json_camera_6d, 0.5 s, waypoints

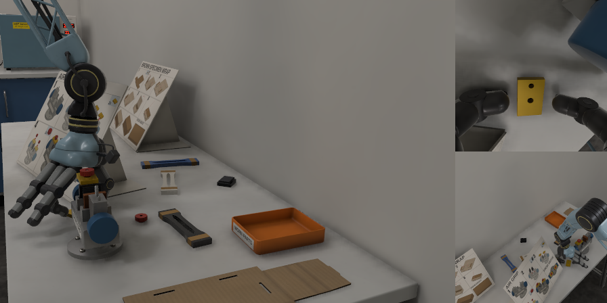R -326 130 985, -11 98 13, -55 5 -84, 48, tips 0 -37 158, 30 124 158, 0 35 161, -30 125 157. Base. Camera 399, 2 -97 -26
{"arm": {"position": [-0.326, 0.130, 0.985], "rotation": [0.830, 0.168, -0.532, -0.545, 0.049, -0.837], "gripper": 0.048, "thumb": [0.000, -0.037, 0.158], "index": [0.030, 0.124, 0.158], "middle": [0.000, 0.035, 0.161], "ring": [-0.030, 0.125, 0.157]}, "base": [0.000, 0.000, 0.000]}

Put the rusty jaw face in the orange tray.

{"arm": {"position": [-0.314, 0.012, 0.938], "rotation": [0.711, 0.200, -0.674, -0.694, 0.050, -0.718], "gripper": 0.048, "thumb": [0.000, -0.037, 0.158], "index": [0.030, 0.124, 0.157], "middle": [0.000, 0.034, 0.161], "ring": [-0.030, 0.125, 0.157]}, "base": [0.000, 0.000, 0.000]}
